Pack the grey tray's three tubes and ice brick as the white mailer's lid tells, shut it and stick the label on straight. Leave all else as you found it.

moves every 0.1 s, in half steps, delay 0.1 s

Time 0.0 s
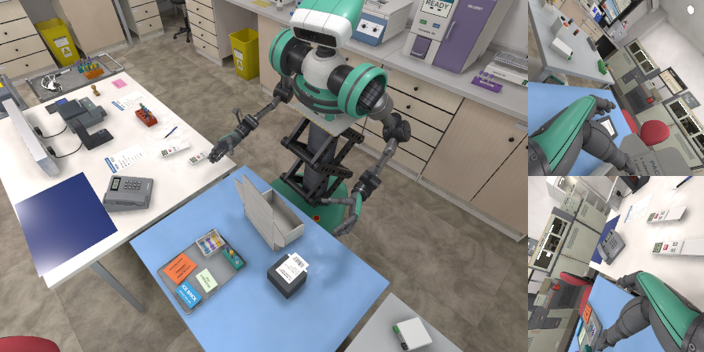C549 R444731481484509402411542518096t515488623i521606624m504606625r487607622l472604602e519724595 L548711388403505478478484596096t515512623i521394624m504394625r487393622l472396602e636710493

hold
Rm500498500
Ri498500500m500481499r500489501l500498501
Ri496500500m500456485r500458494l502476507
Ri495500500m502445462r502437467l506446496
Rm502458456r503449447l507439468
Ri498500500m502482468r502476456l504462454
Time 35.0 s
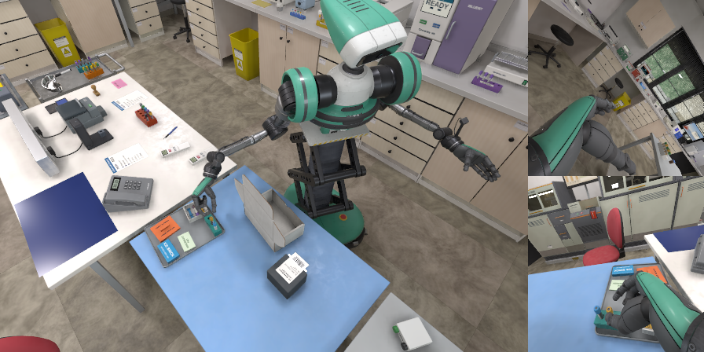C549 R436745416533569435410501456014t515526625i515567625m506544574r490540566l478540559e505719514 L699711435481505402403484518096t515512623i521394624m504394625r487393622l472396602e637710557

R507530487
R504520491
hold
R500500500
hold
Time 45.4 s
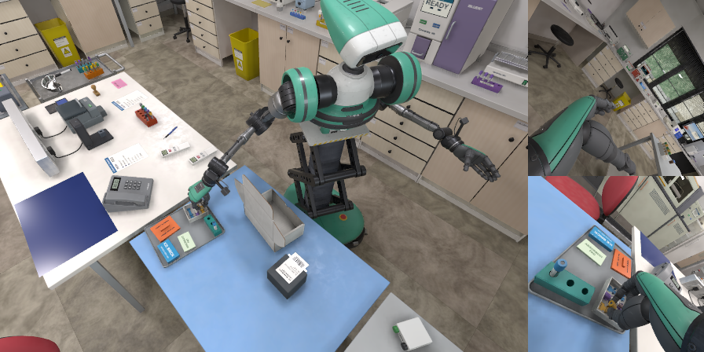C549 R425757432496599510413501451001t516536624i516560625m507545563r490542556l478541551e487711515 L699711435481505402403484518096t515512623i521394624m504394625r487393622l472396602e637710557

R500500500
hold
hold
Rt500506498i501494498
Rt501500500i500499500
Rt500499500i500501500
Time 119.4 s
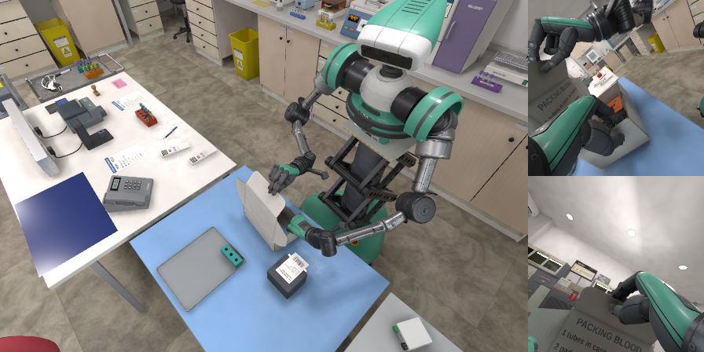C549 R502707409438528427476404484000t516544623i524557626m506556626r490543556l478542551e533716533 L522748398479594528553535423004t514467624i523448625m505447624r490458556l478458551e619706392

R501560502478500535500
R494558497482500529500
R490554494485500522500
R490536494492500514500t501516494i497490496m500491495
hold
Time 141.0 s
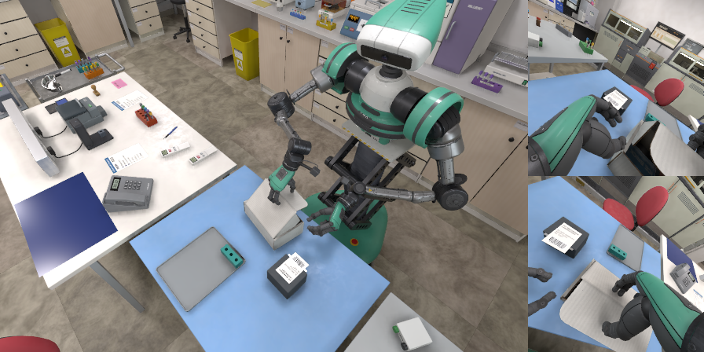C549 R512725420516598512420519444057t515511625i524583625m506583625r490540566l478539560e511688512 L533738394411545504504500600024t515473624i524434625m506434625r490460566l479461560e660715407

L418484436501546481500
L419484442498542480500
L425486455499538482500
L418492472498538480500
Rm500499501 L403494483497540479500
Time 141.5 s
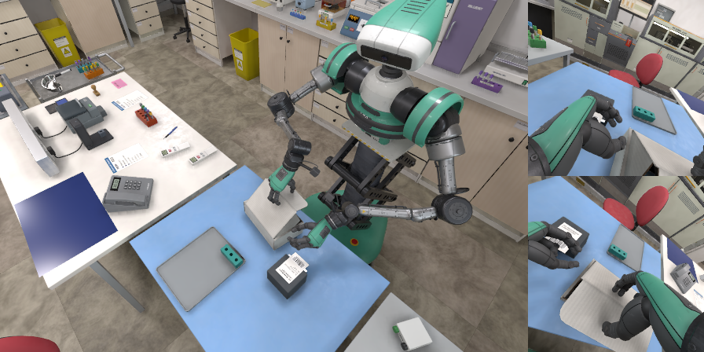C549 R512726420516598512420520444057t515511625i524583625m506583625r490540566l478539560e511688512 L514736382425557533537496593024t515473624i524434625m506434625r490460566l479461560e643702386

L393502500495540478500
L389508518495540478500
L390516536493536479500
L396522547493532479500
L413534549492528482500
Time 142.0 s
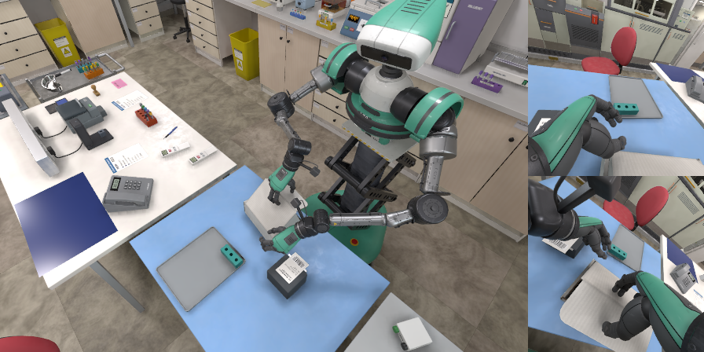C549 R512725420516598512420519444057t515511625i524583625m506582625r490540566l478539560e511688512 L489737385450570551564490576024t515473624i524434625m506434625r490460566l479461560e610692384

L435540543494522485500
L470550533495512491500
L501552522
L520542516e513512499
L524522514500500500500
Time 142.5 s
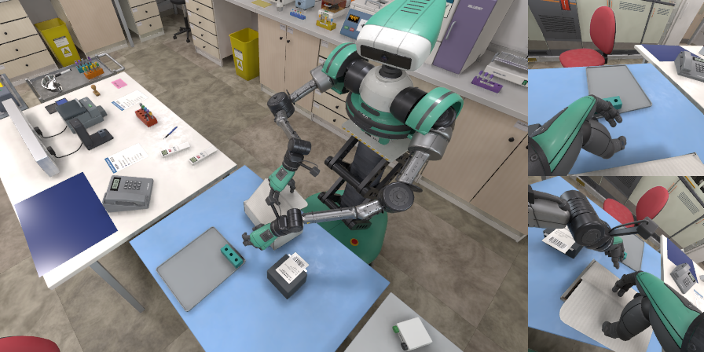C549 R512725420516598511420519444057t515511625i524583625m506582625r490540566l478539560e511688512 L479747393463575555572487568024t515473624i524434625m506434625r490460566l479461560e598692391

L516508512
Rm501500500
Rm501500500
hold
Rm499500500
Rm499500500
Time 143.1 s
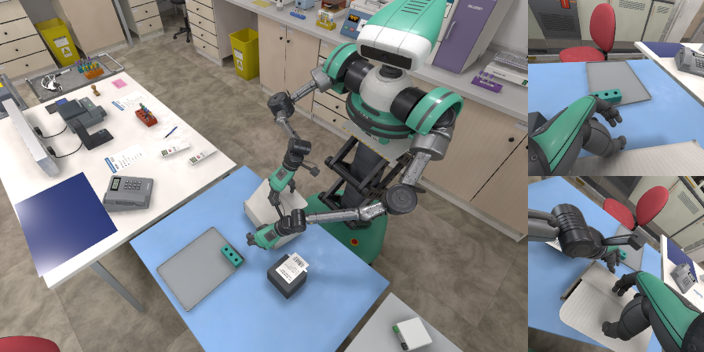C549 R512725420516598512420520444057t515511625i524583625m507582625r490540566l478539560e511688512 L482750395463575555572487568023t515472624i524434625m506434625r490460566l479461560e601693390

hold
Lt500501500
hold
R501502502497500504500t500505500i500494500m500494500
R501504506491500512500t500511500i500489500m500489500
R503508510483502523500t500503500i500499500m500499500
R504512511479502532500t501504499i500501500m500500499r500500498l501501498
R505516509475502537500r500500497
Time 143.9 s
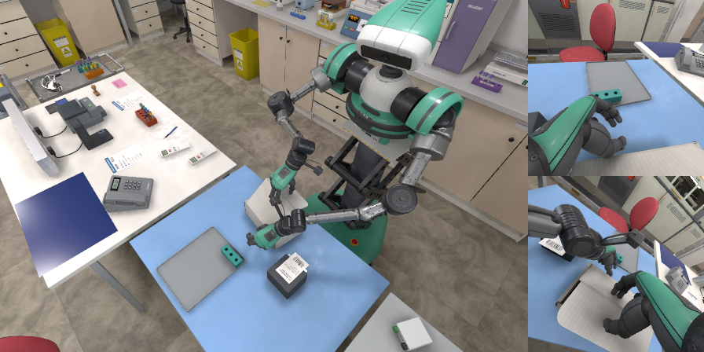C549 R512727421502600502418503443047t516517624i524578625m506579625r490540566l479539559e511690517 L482750395463575555572487568024t515473624i524434625m506434625r490460566l479461560e601693390

R506516506474500540500t500509499i499494499m500494499r500500497l501500497
R502516503474500540500t500508499r500500497l500500498e504514528
R501516502474500540500t500508499m500494499l500500498e504514523
R498514501475500537500t499504500m500497500r500501498e505516518
R500512500478500531500t500504500i500497500e508516514
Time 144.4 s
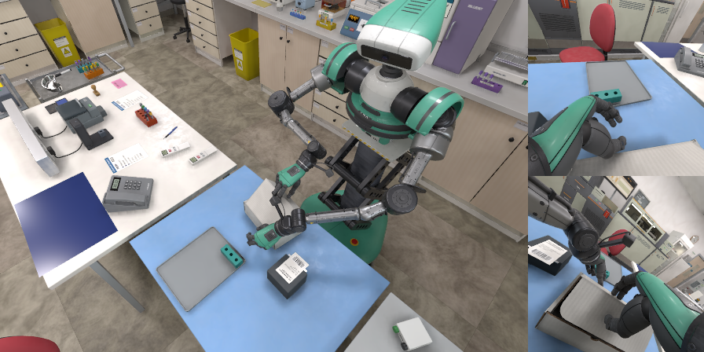C549 R511730421470593480423464447036t516523623i523573625m506573624r490540562l479540556e512694524 L482750395463575554572487568024t515473624i524434625m506434625r490460566l479461560e601693390

R497510499480500530500e509514509
R496512497477500533500e511516508
R497514499478500535500m500499500e512518505
R497512499480500530500e510516501
R496508497485500522500
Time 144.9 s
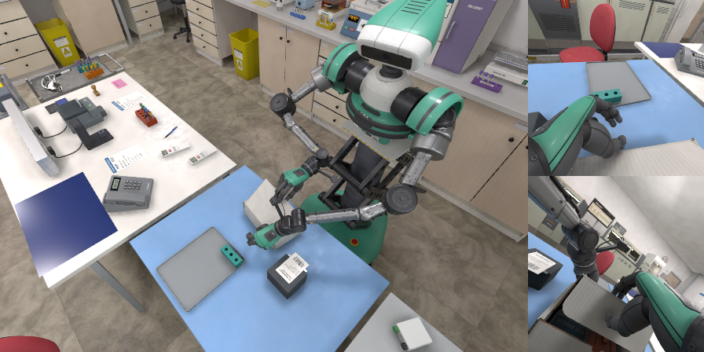C549 R511731421448578465436437456031t516526623i523571625m506572624r490541561l479540555e514698526 L482750395463575555572487568023t515472624i524434625m506434625r490460566l479461560e601693390

hold
hold
Rt500495501i501500501m500500501r500500502l500500502
Rt500494502 Lt499502501
Rr500500502 Lt499503501
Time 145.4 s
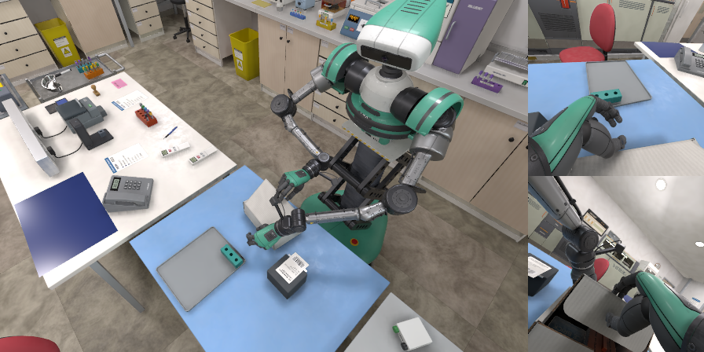C549 R511732420444574462439433458033t515524624i524571625m506572625r490541563l479539557e515699525 L482750395463575555572487568023t515472624i524434625m506434625r490460566l479461560e601693390

Rt500496501r500500502l500500502
R500500500r500500502 L500500500
Rt500497500r500500502
Rl501500501
Rt500499500
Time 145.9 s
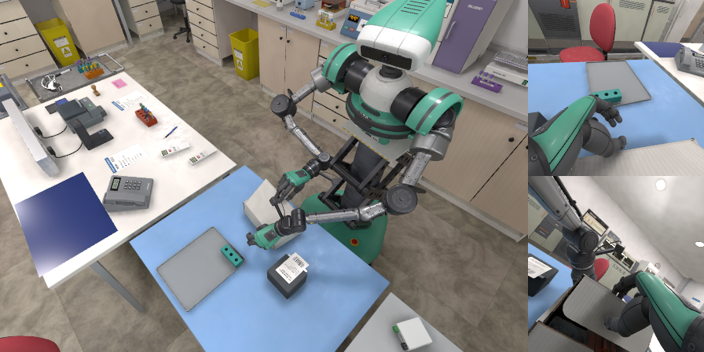C549 R511731421444574462439433458036t515520625i524571626m506572625r490541565l478539559e515699525 L482750395463575555572487568024t515472625i524434625m506434625r490460566l479461560e601693390

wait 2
R492504498t501500500
R489508497
R487508498 Lt500503500
Rt500500501
hold
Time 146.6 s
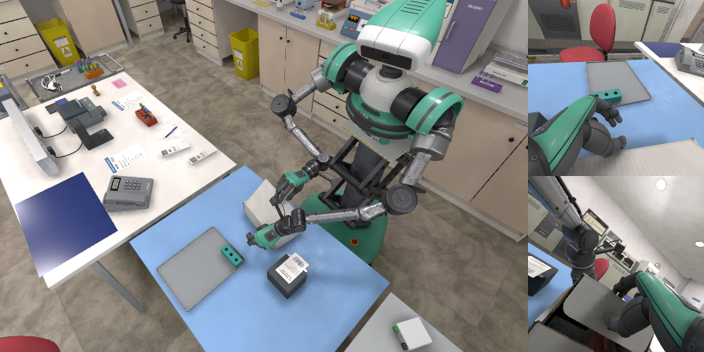C549 R510732420444574462439433458035t516521624i524571626m506572625r490541566l479539559e515699526 L482750395463575555572487568023t515472625i524434625m506434625r490460566l479461560e601693390

hold
Rt499500500 Lt499504500
R496506500499502503500
R497510504495500507500
R499518507490500515500
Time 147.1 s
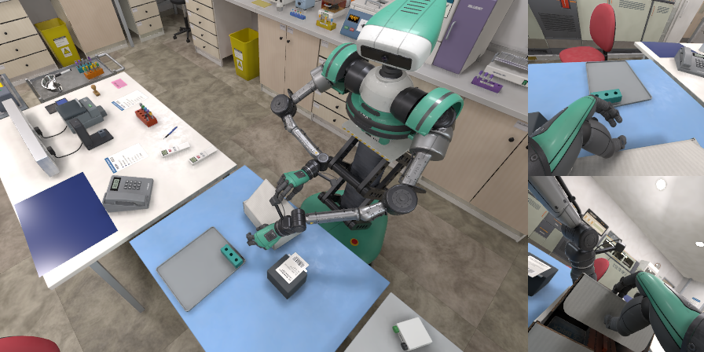C549 R510732420443573462439432459034t516522625i524571626m506572625r490541566l479539559e515699526 L482750395463575555572487568023t515472624i524434625m506434625r490460566l479461560e601693390

R502524512487498518500t499499500
R503528514488500520500
R505530513490500515500t498499500 Lt498504500
R504526511494500510500i499499500
R501518506i499499499
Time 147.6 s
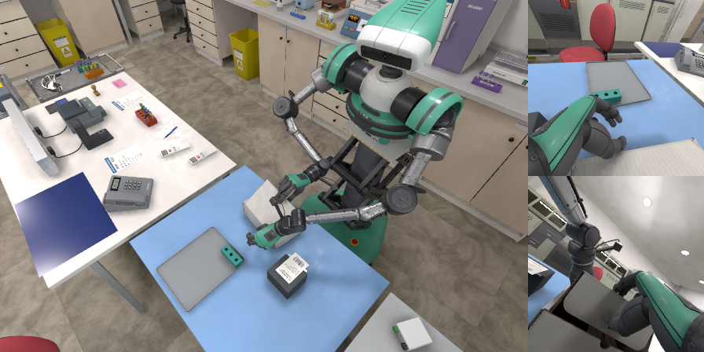C549 R511737423435561455450421465036t516522625i524572626m506572626r490541566l479539559e518703527 L482750395463575555572487568024t515473624i524434625m506434625r490460566l479461560e601693390

hold
Rm500498499 Lt499503501
Lt499502501
Rt498499500i499500500m500500499
R497504502503500494500t498496500i500503500m500503500 L496486493
R500506504512500484500i500504500m500503500e493490504 L492468482t499501500
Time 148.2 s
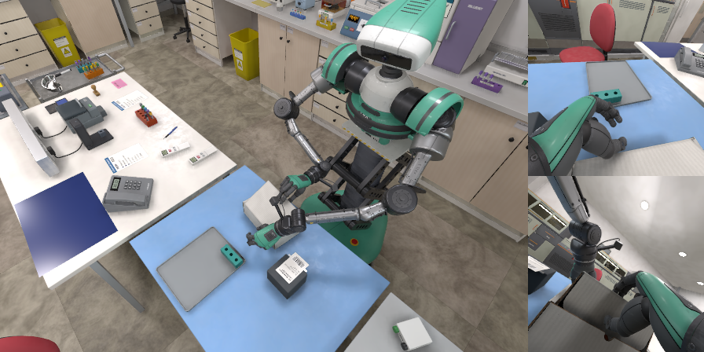C549 R512739423435561455450420465037t515521625i523573625m506573625r490541566l479539559e518703527 L482750395463575555572487568026t515474625i524434625m506434625r490460566l479461560e601693390

R500508504519502473500t498496500m500503500 L505454463490498503500t499500500
R502506503524502466500t499497499 L529456449476494506500t501498500
R505508504525500463500 L557464443463492512500
R506510503523500467500t501499500e488488502 L576470444453490515500
R506516503518500474500t501501500m500498499 L580480455453490515500
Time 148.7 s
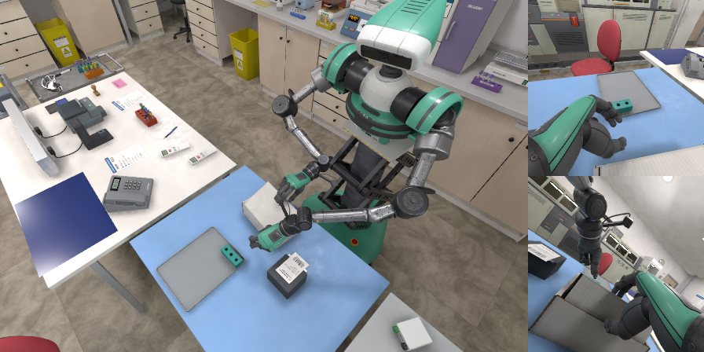C549 R513741425450580466435440454047t513516624i524578625m506578625r490541566l479539559e516701529 L486741385458581542570499571025t515474625i524434625m506434625r490460566l479461560e608690384

R506522503513500482500i500498500m500497500 L576488472456492515500
R506528503505500493500i500498500 L572498485458492514500
R506534503498500501500i500498500m500496500 L574504493458492514500
R505528502496500505500 L580510496456490515500e580528513
Rm500495499 L590514498452490517500e584524515
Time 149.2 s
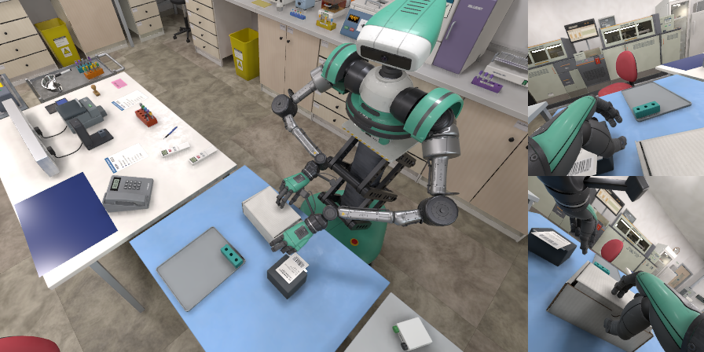C549 R515748426460587473428452450045t514517624i523576625m506578625r490541566l479539559e517702529 L507739376445584501561539569024t515473625i524434625m506434625r490460566l479461560e635697381

L598516498448488518500e582522520
L600518499447486516500e576518522
Rm500495499 L592518506447484516500e559518524
Rm500495499 L582520512449484515500
Rm500494500 L558520518457486513500
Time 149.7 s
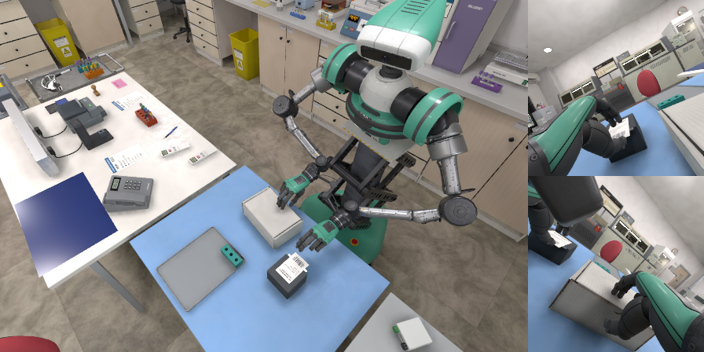C549 R515748426459587472428450451045t514517624i523576625m506577625r490541566l479539559e517702529 L530742375437567460546573550024t515473625i524434625m506434625r490460566l479461560e651701387

L531522519465488511500
L501524506479490507500
L479526487490494503500
L477518479
Rm499495499
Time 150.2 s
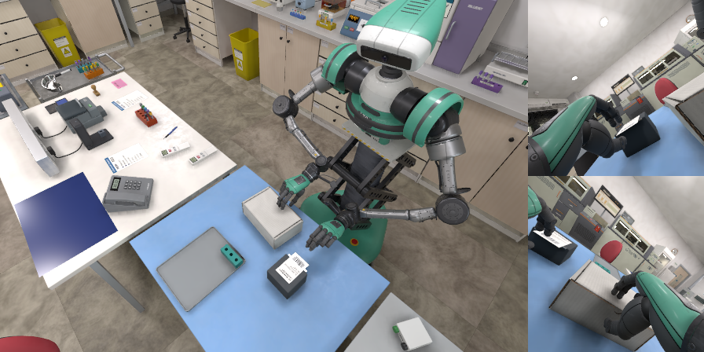C549 R515748426459587472429450451044t514517624i523576625m507576626r490541566l479539559e517702529 L533746375437552442538585536024t515473625i524434625m506434625r490460566l479461560e648708392

L499502498
L500500500
Rm500496499
hold
hold
Rm500497499 L493502492
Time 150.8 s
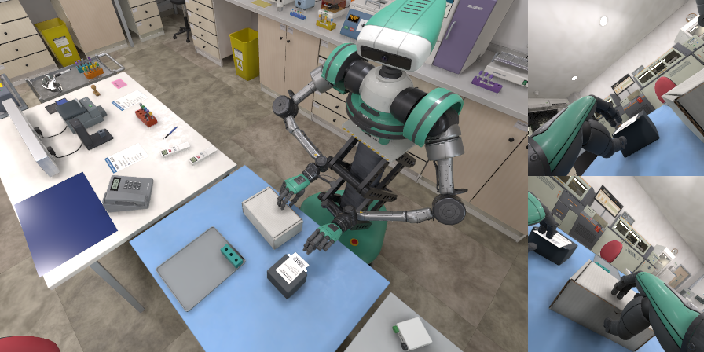C549 R515748426459587472429451451043t514517624i523576625m506575625r490541566l479539559e517702529 L533747374437553442538585536024t515473625i524434625m506434625r490460566l479461560e648708392

L487506484
L481508478
Rm500498499 L479506479
L480504481
L484502484
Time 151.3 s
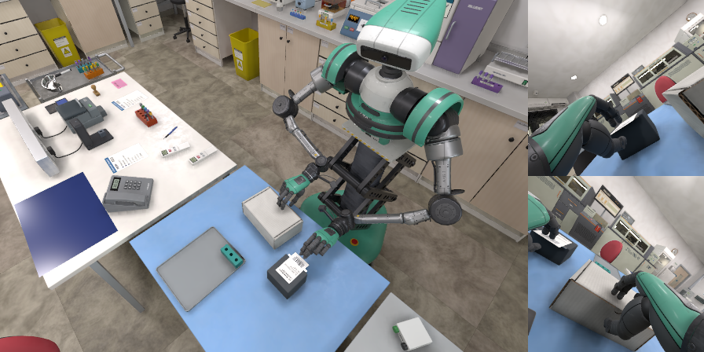C549 R515748426459587472428451451043t514517624i523576625m506575625r490541566l479539559e517702529 L528749369437552442538585536024t515473625i524434625m506434625r490460566l479461560e644709392

Rm500499500 L483500486
L485498485
L491498491
Rm501499500
Rm501500500
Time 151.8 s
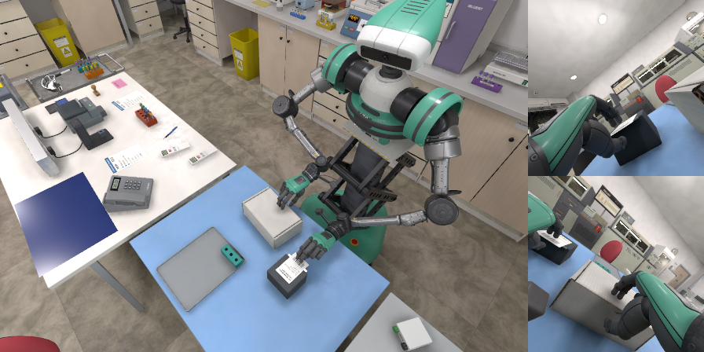C549 R515748426459587472428451451043t514517624i523576625m507575625r490541566l479539559e517702529 L526749367437553442538585536024t515473625i524434625m506434625r490460566l479461560e642709392

L500500500
hold
Rm500500501 Lt500494499i500504500m500505500
hold
Rm499501501 Lt500494500i500504500m500505500
Lt500496500i500504500m500505500
Lt500497500i500504500m500505500
Lt500496500i500504500m500505500
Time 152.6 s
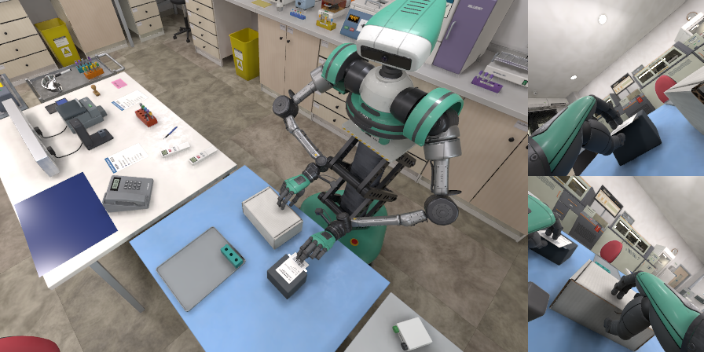C549 R515748426459587472428450451043t514517624i523576625m506575625r490541566l479539559e517702529 L526749367437553442538585536011t515466624i524439625m506441626r490460566l479461560e642709392

Lt500496500i500504500m500506500
Rm500501500 Lt500496500i500504500m500505500
Lt500496500i500505500m500501500
Li500505500
Lt499500500i500505500
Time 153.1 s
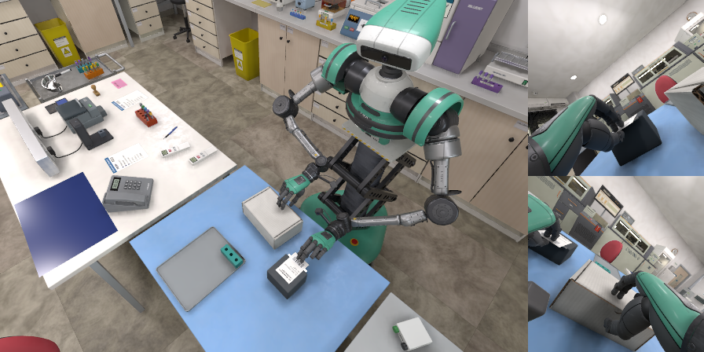C549 R515748426459587472428451451044t514517624i523576625m506576625r490541566l479539559e517702529 L526748367437552442538585536002t515462625i524445625m507445626r490460566l479461560e642709392

Lt500492497i499503498m499507497r500500499l500500499
Lt501484494i498506497m499510496r500500497l500500498
Lt502478490i497509495m499512494l501500497
Lt502479491r500500497
Lr500500497l501499497
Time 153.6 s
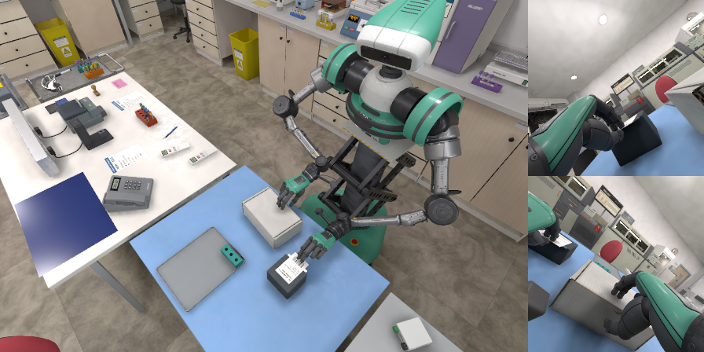C549 R515748426459587472428451451044t514517624i523576625m506576625r490541566l479539559e517702529 L526748367437552442538585536000t515460624i523447625m506446626r490460564l479461557e642709392

Lr500500497
Lt502482493m499513494r500500497l500500498
Lr500500497l500500498
R500498500t501502500i500498500m500497500 L500504500l500500498
R501484502t501508500i500492500m500491500 L497492499
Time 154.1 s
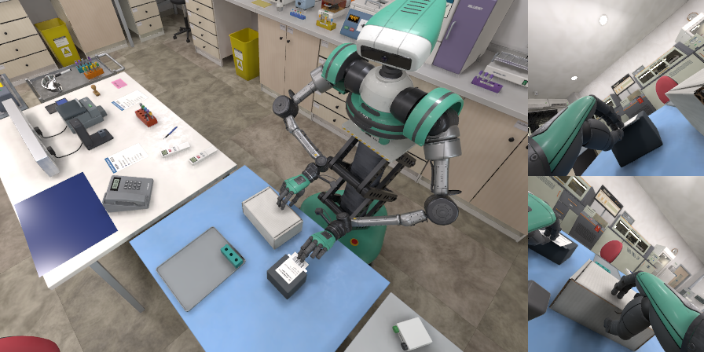C549 R515748426459587472428451451044t514517624i523576625m506576625r490541566l479539559e517702529 L526748367437552442537586536000t515459624i523447625m507446626r490460559l479460554e642709392

R503470505500498500500t501511500i500489500m500488500 L496480497r500499498l500499498
R498458505502494499500t500510500i500489500m500488500e482476512 L492472493
R488458507506486499500t500509501i500495500m500495500 L491470491
R475464505512474498500t500502501i500495500m500496500 L488468491r499499499l500499499e497486486
R464474506518466495500t500503500 L487470489
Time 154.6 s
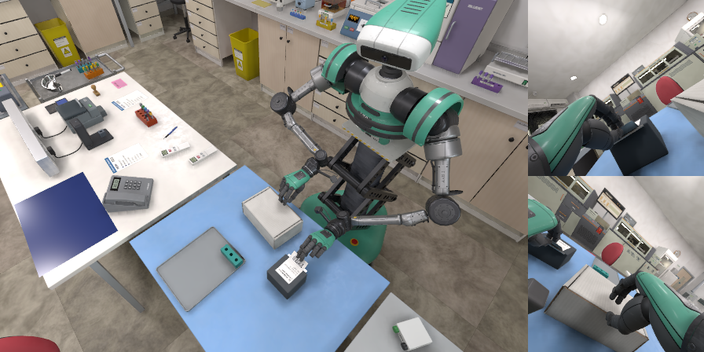C549 R514741427462588472432452445018t515530625i523563625m506563626r490541566l479539559e512696533 L524743365438553442538585536000t515458623i523447625m507448626r491460557l479459551e642707390

R457482506519462494500i500499500m500498499 L486470487
R457486506518460495500t500509497i500497499m500495498r500500499l500500499 L486472487t502484493r500498499
R459490505518460495500t500501500i500499500m500499500r500499500l500499500 L491470491
R461492504518460495500t500505498i500497499m500497499r500500499l500500499 L494468494
R461496504517462493500t501508498i499495499m500496499r500500497l500500497e479440516 L498466497
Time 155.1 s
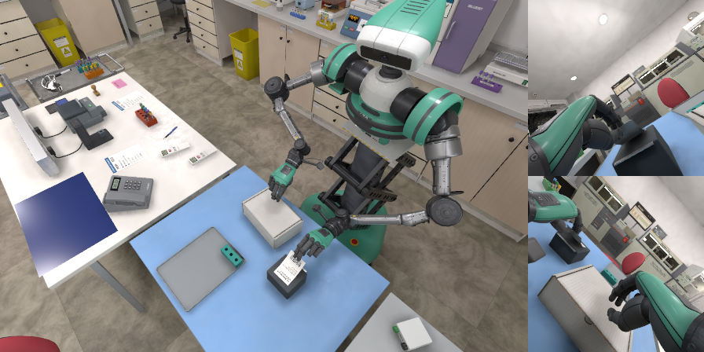C549 R504737428474594476453466419010t515535623i524560625m506559625r490540565l479539559e506682542 L521735363438553442538585536000t515457623i523447625m507448626r490457556l478458551e642705388

R463498504515466494500t500498501i500501501m500502501r500500501l500500501 L498466501
R468498504513470495500t500498501i500501501m500501501r500500501l500500501 L497466511500502500500
R472498504513472495500t499494502i501503501m500504501r500500502 L491464525
R470500503514470497500r500500501l500500501 L483468555500504500500
R465502503516466496500 L474474585500504500500e472518516
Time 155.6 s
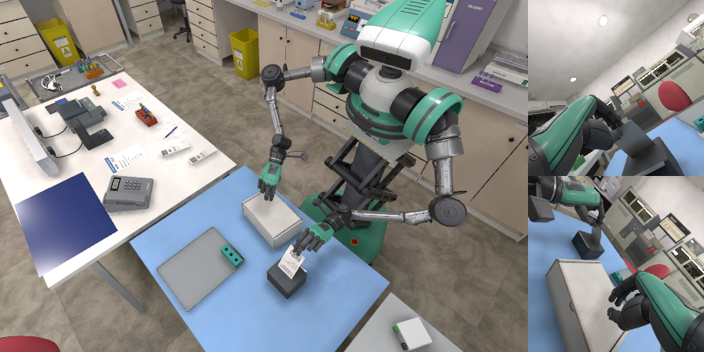C549 R496737429484597482477479405010t515535624i524559625m506559625r490540565l479539559e502670542 L520727366437553443539585536000t515457623i523447625m507448626r490457556l478458551e642704387

R463502504518464495500 L469482604500504500500e464526525
R463498504516464496500 L466482608498506501500e459528530
R469498501513470495500 L466486608498506501500e458532535
R473500501513472495500 L468486607500506500500e455532539
R471502502515470494500 L469490609500506500500e451532543
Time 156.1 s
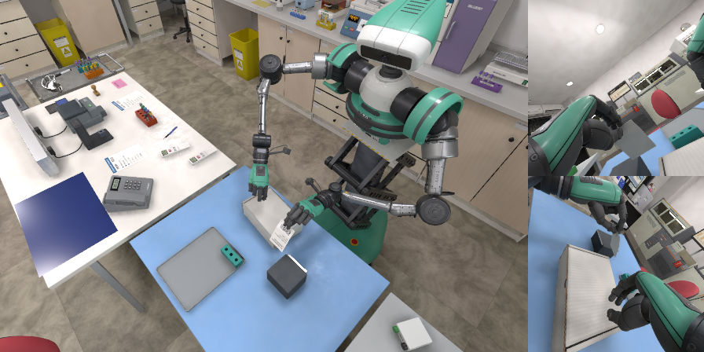C549 R488737430491599491504491400012t515534624i524560626m506560625r490540566l478539560e500659535 L512723391435552446540585534000t515457623i523447625m507448626r490457556l478458551e631711395

R468502504516464496500 L468490607500506500500t502485494m498511493e450528546
R465504503516462496500 L469494600500506500500e453524547
R464504502516462496500 L473498586e456518545
R469502499514468497500 L482512563501504502500
R477500499511476499500 L490524540
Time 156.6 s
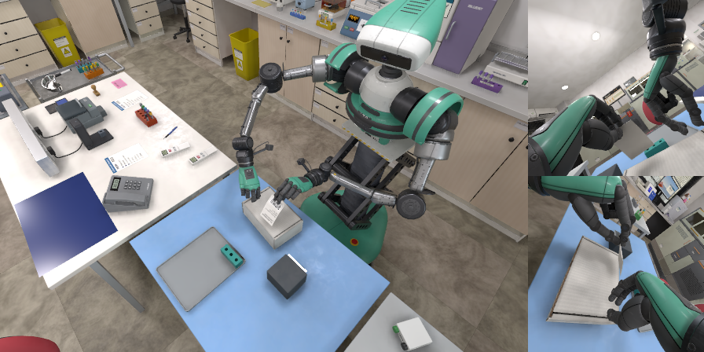C549 R480738431497600503534504406012t515534624i524560626m506560625r490540566l478539560e501665524 L504722416433553448542585532000t515458623i523447625m503449625r490457556l478458551e620717405

R487500501506486499500 L495520516
R496500500
L500500500
hold
hold
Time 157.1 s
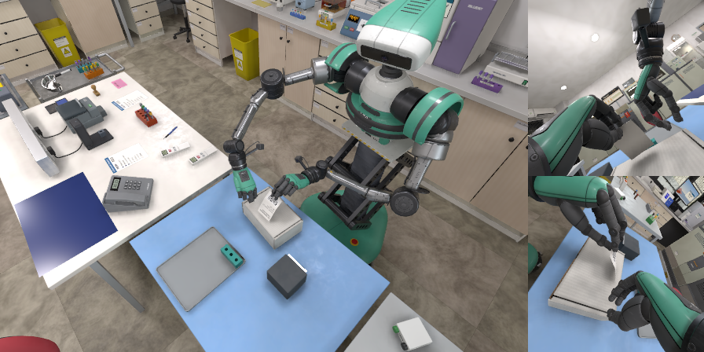C549 R477738431497600506542507409012t515534624i524560626m506560625r490540566l478539560e502666521 L503725419432552449542585532000t515458623i523447625m503449625r490457556l478458551e620717407

L498514501t501485494i498510496
L498526501
L500536504
L507536508
L512534509
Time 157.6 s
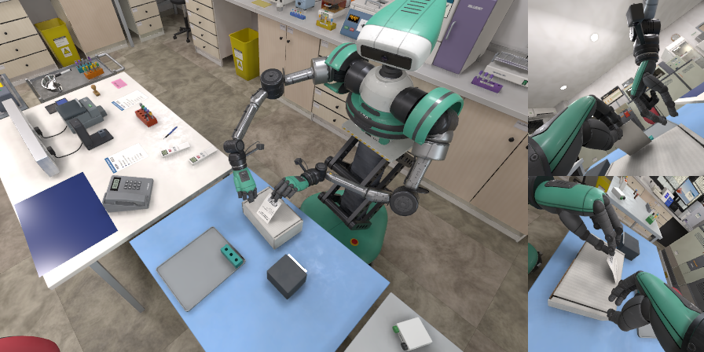C549 R477738431497600506541507409012t515534624i524560626m506560625r490540566l478539560e502666521 L503730420432552449542585532000t514458623i523447625m503449625r490457556l478458551e620718409

L515532510
L515532510
L513532511
L508520507
hold
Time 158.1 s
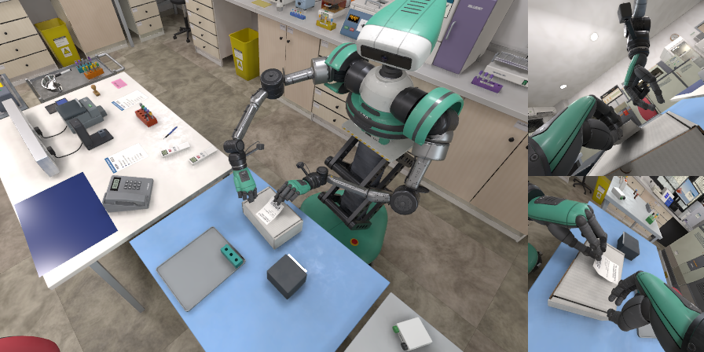C549 R477738431497600506541507409012t515534624i524560626m506560625r490540566l478539560e502666521 L506738422432552449542585532000t514458623i523447625m503449625r490457556l478458551e622720411

Lt500485494
hold
hold
L503498496500502500500
L504500495500506500500
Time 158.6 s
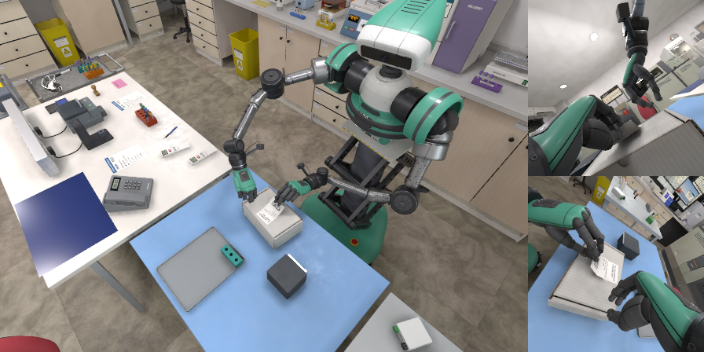C549 R477738431497600506541507409012t515534624i524560626m506560625r490540566l478539560e502666521 L506738422432552449542585532000t514458623i523447625m503449625r490457556l478458551e622720411

L505500493500512500500
L505500493500514500500e512488468
L505500493500512500500
L504502495500510500500t499485494i498511495
L503500496
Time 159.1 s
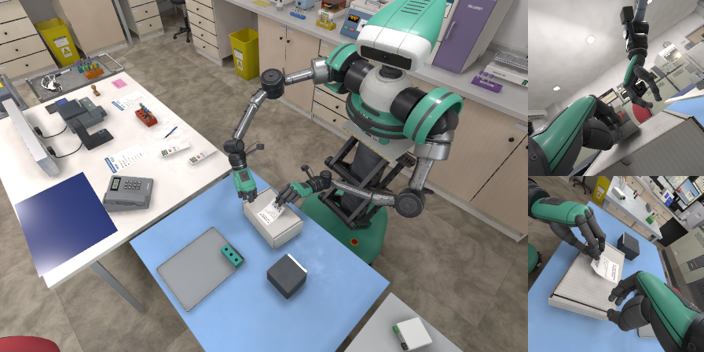C549 R477738431497600506541507409012t515534624i524560626m506560625r490540566l478539560e502666521 L507739421427553456544585528000t514458623i523447625m503449624r490457556l478458551e625718405

hold
hold
hold
hold
R506512494500502500500 L497496499
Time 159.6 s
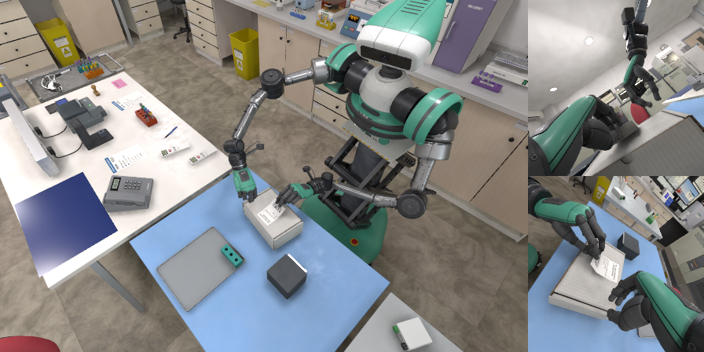C549 R477738431497600506541507409012t515534624i524560626m506560625r490540566l478539560e502666521 L507739421427552457545585527000t514458623i523447625m503449624r490457556l478458551e625717404

R511524487 L495492496
R514532483500502500500 L493488495
R509528488500502500500 L492488493
R506522494 L491488496
R503516498 L494490497
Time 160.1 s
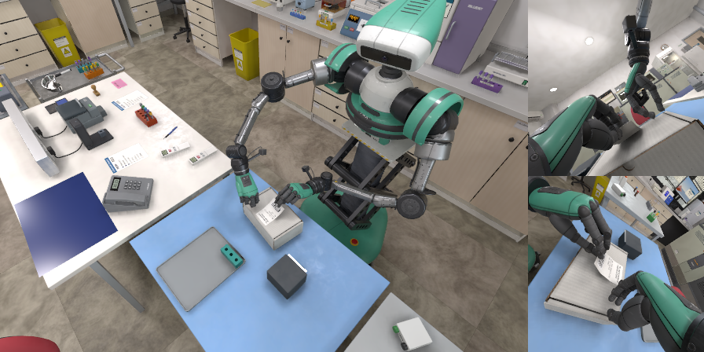C549 R480744428497600506540507409012t515534624i524560626m506560625r490540566l478539560e503669518 L506737419427552457545585527000t514458623i523447625m503449624r490457556l478458551e624717404

R502510499i500501500 L497494499
hold
Ri500504501
hold
Ri500506502m501501501
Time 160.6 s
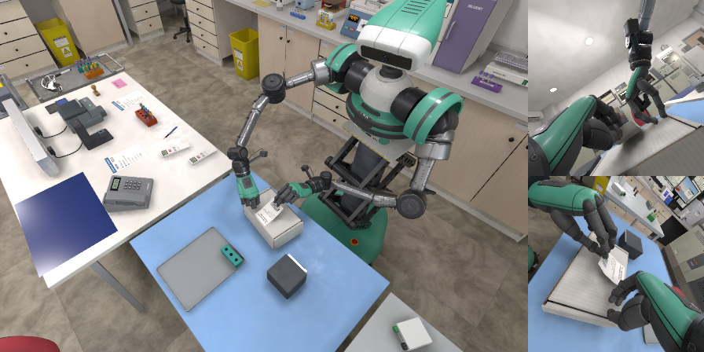C549 R480745428497600506540506409010t515534624i523557624m506559624r490540566l478539560e503670518 L505735419427552457545585527000t514458623i523447625m503449624r490457556l478458551e624717404

Ri501506502
Ri501507502m501502501 L497500499t498485494i498512495m502510495
hold
Ri501507502m500502501 L497502499
Ri501508502 Li497510495m501509495
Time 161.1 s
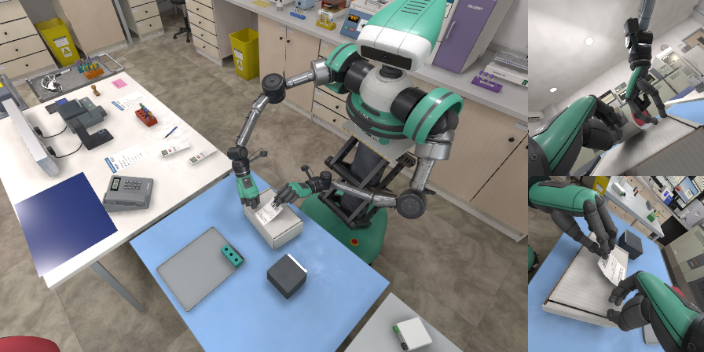C549 R480744428497600506540506409011t515534624i523558624m507560625r490540566l478539560e503670518 L505735419427552457545585527000t514459624i523449624m505448625r490457556l478458551e624717404

Rm500502502
Ri501508503
Ri502509503 Lm499508495
L498498497
Rm499502501 L495494496
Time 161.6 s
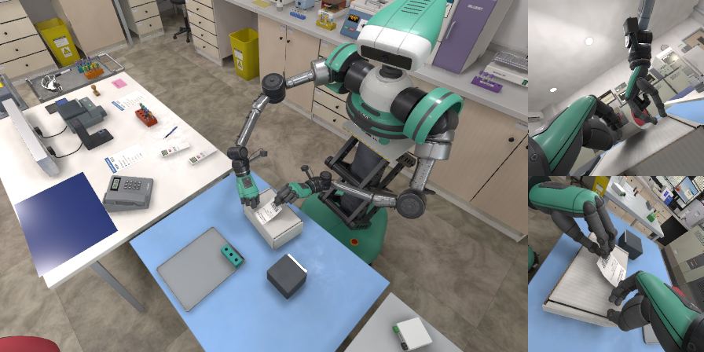C549 R480744428497600506540506409011t515534624i523559625m507560626r490540566l478539560e503670518 L505736419427552457545585527000t513458624i522449624m506448625r490457556l478458551e624717404

Ri502509502 L494490494
L493490495
Rm500502501 L493490495
Ri502510502 L493490495t500485494i499509496m500510495
L494488494
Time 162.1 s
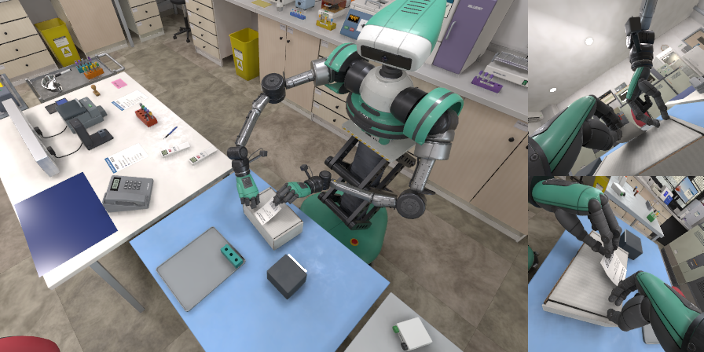C549 R480744428497600506540506408011t515534624i524559625m506560626r490540566l478539560e503670518 L504733418427552457545585527000t513458624i522449624m505448625r490457556l478458551e623716403

L494490494
L494490494
Rm501502500 L495490496
L495488496
L495488496
